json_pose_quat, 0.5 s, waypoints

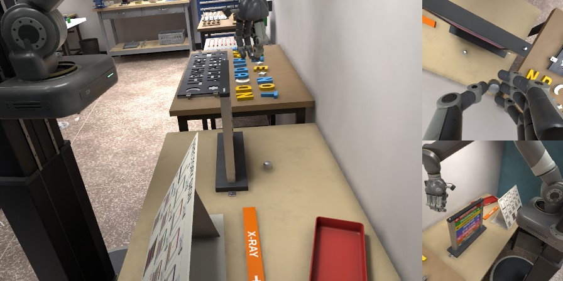R 541 384 344, 0 0 -100, -49 87 0, 24, tips 0 -22 175, 30 19 176, 0 25 179, -30 16 177. Base. Camera 610 -715 623, -19 86 -48, 98 17 -9
{"arm": {"position": [0.541, 0.384, 0.344], "rotation": [0.002, 0.253, -0.967, 0.001], "gripper": 0.024, "thumb": [0.000, -0.022, 0.175], "index": [0.030, 0.019, 0.176], "middle": [0.000, 0.025, 0.179], "ring": [-0.030, 0.016, 0.177]}, "base": [0.000, 0.000, 0.000]}

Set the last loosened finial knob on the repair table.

{"arm": {"position": [0.560, 0.381, 0.290], "rotation": [-0.001, -0.081, -0.997, 0.002], "gripper": 0.009, "thumb": [0.000, -0.015, 0.173], "middle": [0.000, 0.015, 0.175]}}
